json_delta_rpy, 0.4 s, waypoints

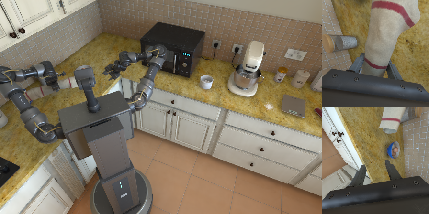R 532 -203 400, 60 37 -71, 60 37 71, 55. L 605 169 387, 54 3 -84, -84 -5 -54, 58. Base. Camera -786 68 1398, 60 -35 -72, -48 -88 2

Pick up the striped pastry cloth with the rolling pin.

{"right": {"position": {"x": -1.3, "y": -0.4, "z": 0.8}, "rotation": {"roll": 0.0, "pitch": -0.1, "yaw": 0.0}}, "left": {"position": {"x": -1.8, "y": -1.0, "z": 2.6}, "rotation": {"roll": 0.0, "pitch": -0.5, "yaw": -0.5}, "grip": 0.44}, "base": {"forward": -14.3, "left": 1.3, "turn_left": -10.8}}
